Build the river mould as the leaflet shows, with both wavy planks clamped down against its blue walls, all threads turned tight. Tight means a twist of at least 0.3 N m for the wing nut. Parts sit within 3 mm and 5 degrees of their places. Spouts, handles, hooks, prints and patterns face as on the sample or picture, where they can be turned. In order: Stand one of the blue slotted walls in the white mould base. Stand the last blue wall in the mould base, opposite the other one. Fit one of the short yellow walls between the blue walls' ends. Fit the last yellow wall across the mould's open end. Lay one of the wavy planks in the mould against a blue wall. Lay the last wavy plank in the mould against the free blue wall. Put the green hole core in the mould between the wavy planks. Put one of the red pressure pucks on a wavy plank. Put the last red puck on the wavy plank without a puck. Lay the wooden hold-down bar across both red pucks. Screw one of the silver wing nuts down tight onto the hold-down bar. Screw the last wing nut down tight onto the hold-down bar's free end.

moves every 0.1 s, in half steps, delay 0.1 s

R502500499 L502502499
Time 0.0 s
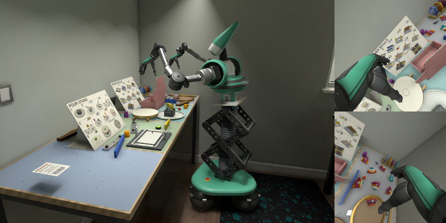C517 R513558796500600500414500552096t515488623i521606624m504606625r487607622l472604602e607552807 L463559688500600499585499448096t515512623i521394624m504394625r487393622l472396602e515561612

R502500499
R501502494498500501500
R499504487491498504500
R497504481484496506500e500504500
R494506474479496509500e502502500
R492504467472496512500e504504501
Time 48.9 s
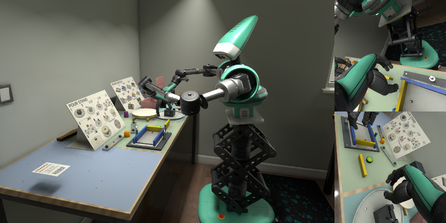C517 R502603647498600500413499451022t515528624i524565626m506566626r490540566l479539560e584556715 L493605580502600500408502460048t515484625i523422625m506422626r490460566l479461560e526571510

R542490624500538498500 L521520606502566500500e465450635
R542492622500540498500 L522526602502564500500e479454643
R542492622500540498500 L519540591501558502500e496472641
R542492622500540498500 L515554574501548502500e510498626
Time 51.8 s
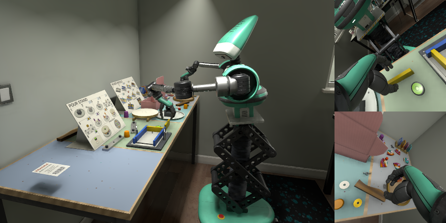C517 R536595755500600500423501563022t515528624i524565626m506566626r490540566l479539560e639551714 L498622610502600500403502523046t515483625i523422625m506423626r490460566l479461560e520563551

L503544495501500504500t500494500i500505500m500506500
L503528497t500494500i500505500m500506500
Lt500494500i500505500m500506500
L505502497t500494499i500505500m500506499
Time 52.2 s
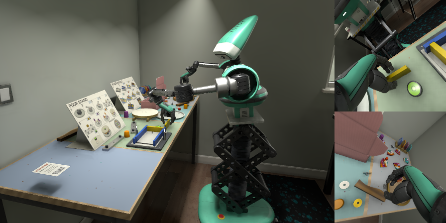C517 R536595755501600500423501563022t515528624i524565626m506566626r490540566l479539560e639551714 L498630610499600500403499523029t515475625i523429625m506431626r490460566l479461560e521567550

Lt500494500i500505500m500506500
Lt500495500i500505500m500506500
Lt500496500i500505500m500505500
Lt500495500i500505500m500506500
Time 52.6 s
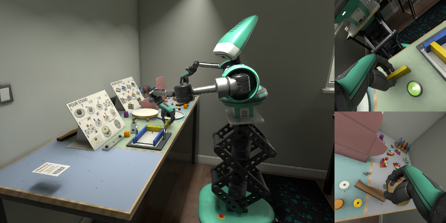C517 R536595755500600500423501563022t515528624i524565626m506566626r490540566l479539560e639551714 L498630610499600500403499523016t515468625i523436625m506439626r490460566l479461560e521567550

Lt500494500i500505500m500506500
Lt500499500i500505500m500501500
Li500506500m500500499
Lt500497499i500502500m500502499
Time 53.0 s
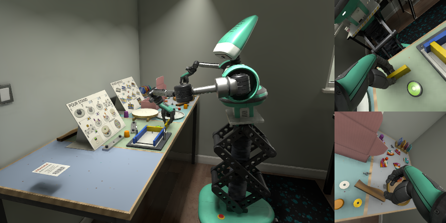C517 R536595755500600500423501563022t515528624i524565626m506566626r490540566l479539560e639551714 L498630610499600500403499523009t515465626i524441626m506442627r490460566l479461560e521567550

Lt500489497i500502499m500506498l500500499
Lt501483495i499504498m500508497r500500497l500500498
Lt502480494i499506497m499509496l501500497
L503498497t502482494i498507497r500500497
